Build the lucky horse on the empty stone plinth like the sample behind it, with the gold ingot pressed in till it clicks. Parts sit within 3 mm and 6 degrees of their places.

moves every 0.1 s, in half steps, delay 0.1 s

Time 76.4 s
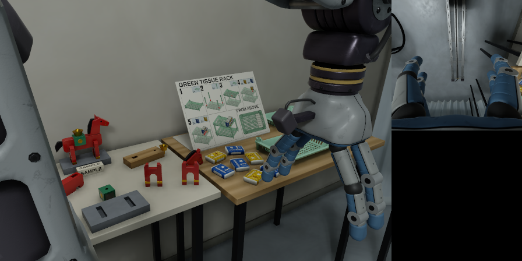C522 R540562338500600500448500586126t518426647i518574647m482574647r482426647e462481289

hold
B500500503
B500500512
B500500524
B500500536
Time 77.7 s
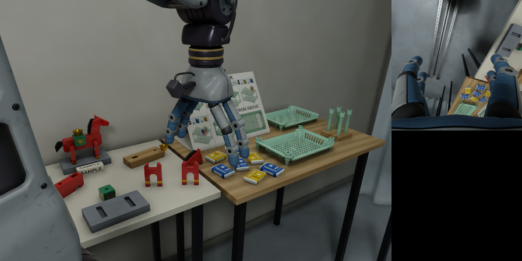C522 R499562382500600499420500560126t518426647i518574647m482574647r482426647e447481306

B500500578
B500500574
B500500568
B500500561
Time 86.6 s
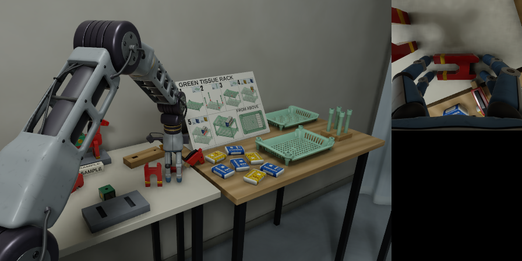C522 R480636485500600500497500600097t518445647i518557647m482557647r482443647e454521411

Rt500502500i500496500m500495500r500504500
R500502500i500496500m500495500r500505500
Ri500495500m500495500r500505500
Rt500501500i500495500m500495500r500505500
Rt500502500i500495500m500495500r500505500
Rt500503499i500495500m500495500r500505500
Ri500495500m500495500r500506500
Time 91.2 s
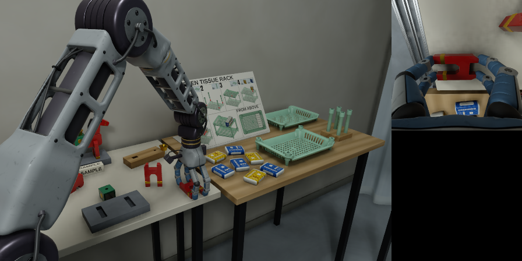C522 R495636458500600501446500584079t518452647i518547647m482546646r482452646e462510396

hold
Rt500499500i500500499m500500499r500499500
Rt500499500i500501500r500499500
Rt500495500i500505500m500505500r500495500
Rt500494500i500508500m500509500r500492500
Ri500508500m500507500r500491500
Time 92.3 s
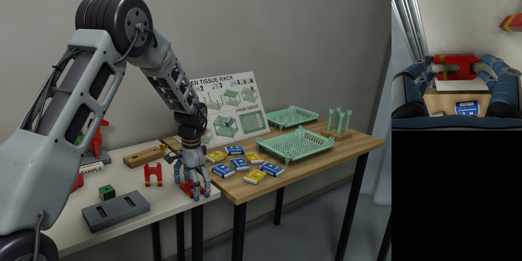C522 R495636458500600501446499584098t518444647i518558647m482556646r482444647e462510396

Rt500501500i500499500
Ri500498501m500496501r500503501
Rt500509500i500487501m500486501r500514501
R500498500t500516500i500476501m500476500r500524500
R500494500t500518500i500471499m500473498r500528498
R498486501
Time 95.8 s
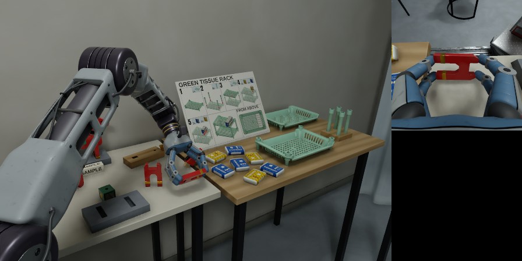C522 R495625459537566435412502452079t518452647i518547648m482545647r482451647e451535422

R506474499527572498500
R506472499523580500500
R506474499518582503500
R506474499512582505500
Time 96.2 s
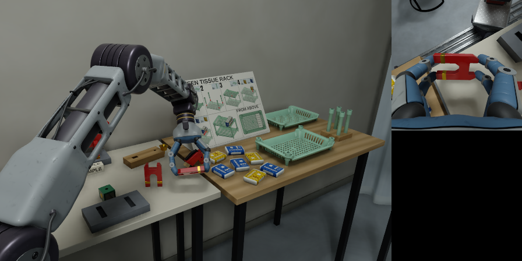C522 R495620459511576436401508493079t518452647i518547648m482545647r482451647e460533418

R505472497507582508500
R506474499503582512500
R505476497497582515500
R502492499489576520500
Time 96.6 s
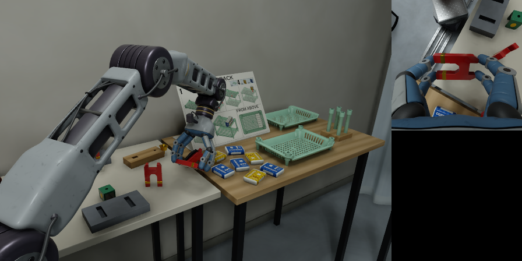C522 R495614459468580450418502557079t518452647i518547648m482545647r482451647e472533412

R500508500485564522500
R501522502490538515500
R500526500496514505500
R498524501
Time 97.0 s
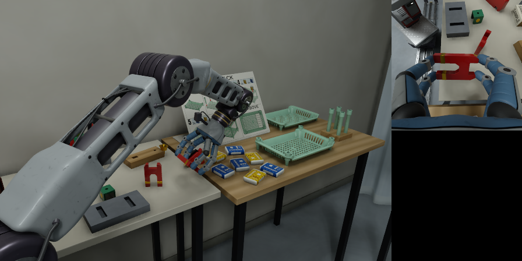C522 R494614460439571465450500587079t518452647i518547648m482545647r482451647e482537409

R500516500
R502508499
R500506500
hold
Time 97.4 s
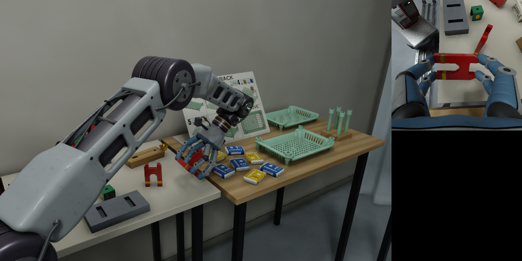C522 R494618460439571465451500587079t518452647i518547648m482545647r482451647e482539410

R500502500
hold
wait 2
R498490501500480500500
R498480504500458500500
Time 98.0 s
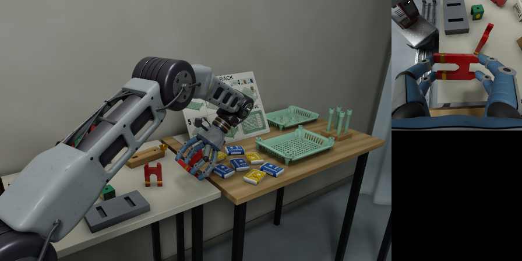C522 R494618460439571465451500587079t518452647i518547648m482545647r482451647e482539410

R495478507500438500500
R495478507500428500500
R492480510500424500500
R492480510499422498500
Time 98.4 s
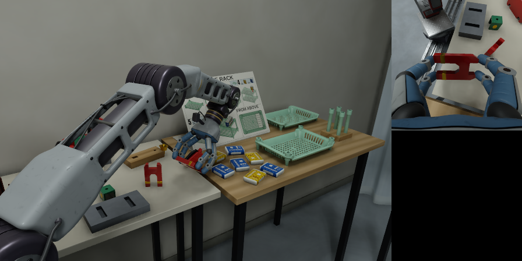C522 R494614460457571445421500561079t518452647i518547648m482545647r482451647e476544416

R492482514499422498500
R489486518499422498500
R489494520500424500500
R489502520500424500500
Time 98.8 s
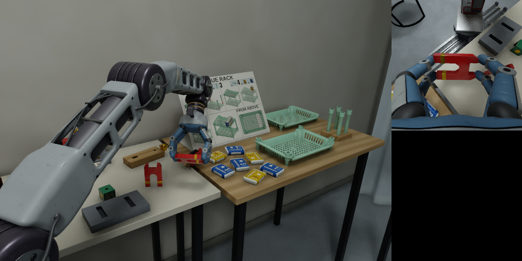C522 R494611463493571430401500510079t518452647i518547648m482545647r482451647e464543422

R493512516500428500500
R492520510499436498500
R496526505499460498500
R497528502
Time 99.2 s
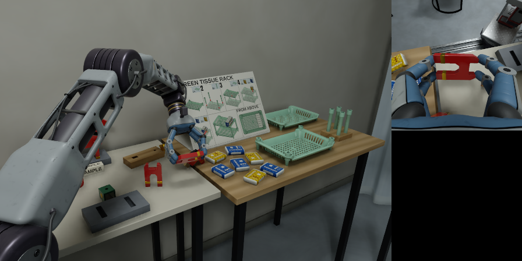C522 R493613466528571435408500460079t518452647i518547648m482545647r482451647e452535421

R502524499
R500516500
R500508500
R500506500
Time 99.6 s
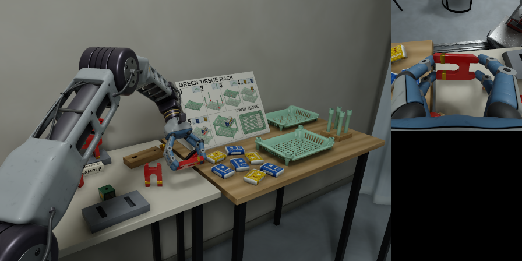C522 R493617466533570437411500454079t518452647i518547648m482545647r482451647e451535422

hold
R500502500
hold
hold
R501482497506498503500
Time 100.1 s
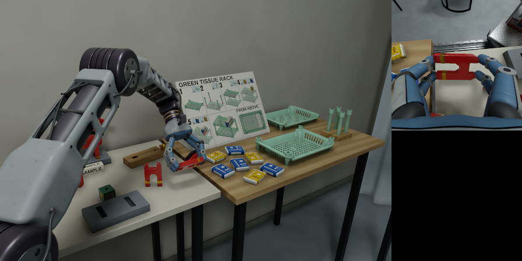C522 R493618466533570437411500454079t518452647i518547648m482545647r482451647e451536422

R505470493514498508500
R514486480533496518500
R520526470551494528500
R523542464562492535500
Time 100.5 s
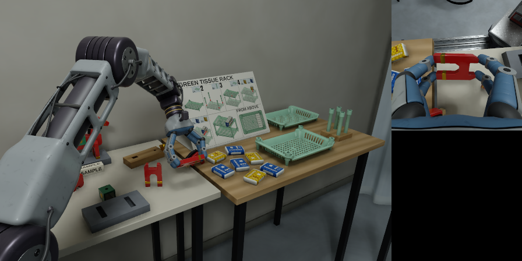C522 R494616465529579446412500453079t518452647i518547648m482545647r482451647e452527416

R520554467564492539500
R517554474559492537500
R514552480549494529500
R508544490531496517500
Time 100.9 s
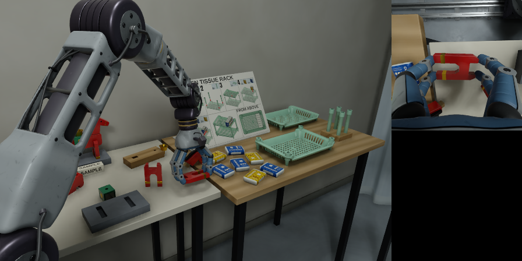C522 R497627459507599486415498447079t518452647i518547648m482545647r482451647e460510398

R504534495
R500526500501500502500
R500516500
R501510502
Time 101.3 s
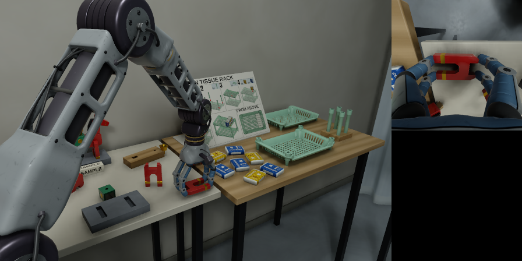C522 R498634458499600499416499446079t518452647i518547648m482545647r482451647e463510396

R500508500
hold
hold
hold
